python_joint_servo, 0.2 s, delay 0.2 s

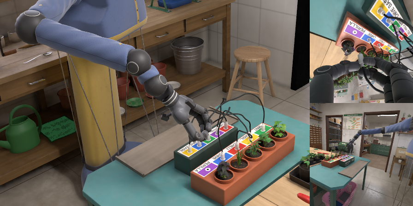R joints 86 72 -97 82 -41 14 2, 897 -620 1014, 53 35 -77, -30 93 22, 0, tips 0 -14 159, 15 13 161, -15 3 157. Torso joints 795. Base. Camera 1501 -1843 1878, -49 73 -47, 85 52 -7
arm.servo_j([1.505, 1.254, -1.702, 1.439, -0.719, 0.250, 0.032])
arm.gripper.move(0.000)
arm.move_thumb(0.000, -0.014, 0.159)
arm.move_index(0.015, 0.013, 0.161)
arm.move_middle(-0.015, 0.003, 0.157)
torso.move(0.795)
base.move(0.000, 0.000, 0.000)

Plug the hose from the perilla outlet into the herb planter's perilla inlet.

arm.servo_j([1.400, 1.205, -1.748, 1.363, -0.552, 0.286, -0.007])
arm.move_thumb(0.000, -0.006, 0.153)
arm.move_index(0.015, 0.003, 0.156)
arm.move_middle(-0.015, 0.002, 0.157)
torso.move(0.794)
